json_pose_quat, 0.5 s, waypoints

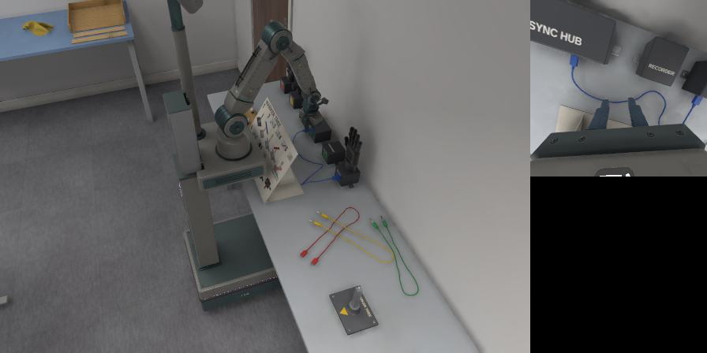R 452 49 136, 5 2 -100, 38 -93 0, 34. Base. Camera -241 -1377 1465, 21 66 -72, 95 -32 -2
{"arm": {"position": [0.452, 0.049, 0.136], "rotation": [0.005, -0.981, -0.192, -0.029], "gripper": 0.034}, "base": [0.000, 0.000, 0.000]}

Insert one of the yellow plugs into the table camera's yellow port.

{"arm": {"position": [0.419, -0.127, 0.128], "rotation": [0.037, -0.880, -0.473, -0.012]}}
